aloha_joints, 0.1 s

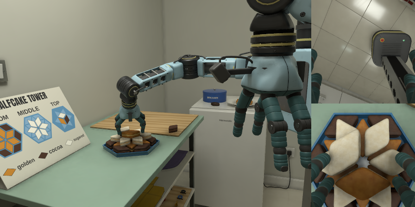R joints 93 40 -104 73 -108 95 33, 569 -360 90, 0 -48 -87, -100 -1 0, 81, tips 19 -49 131, 19 49 131, -19 49 132, -19 -49 131. L joints 119 81 -90 119 -71 113 -48, 360 337 270, 0 0 -100, 0 -100 0, 112, tips 19 66 131, 19 -66 131, -19 -66 131, -19 66 131. Torso joints 728. Base. Camera 569 688 419, -10 -97 -21, -99 11 -4
[2.086, 1.410, -1.576, 2.075, -1.239, 1.964, -0.838, 1.00, 0.019, 0.066, 0.131, 0.019, -0.066, 0.131, -0.019, -0.066, 0.131, -0.019, 0.066, 0.131, 1.631, 0.694, -1.820, 1.276, -1.889, 1.661, 0.578, 0.73, 0.019, -0.049, 0.131, 0.019, 0.049, 0.131, -0.019, 0.049, 0.132, -0.019, -0.049, 0.131, 0.728, 0.000, 0.000, 0.000]

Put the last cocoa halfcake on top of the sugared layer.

[2.086, 1.411, -1.576, 2.076, -1.239, 1.964, -0.838, 1.00, 0.019, 0.066, 0.131, 0.019, -0.066, 0.131, -0.019, -0.066, 0.131, -0.019, 0.066, 0.131, 1.645, 0.696, -1.815, 1.280, -1.883, 1.676, 0.572, 0.73, 0.019, -0.049, 0.131, 0.019, 0.049, 0.131, -0.019, 0.049, 0.132, -0.019, -0.049, 0.131, 0.728, 0.000, 0.000, 0.000]
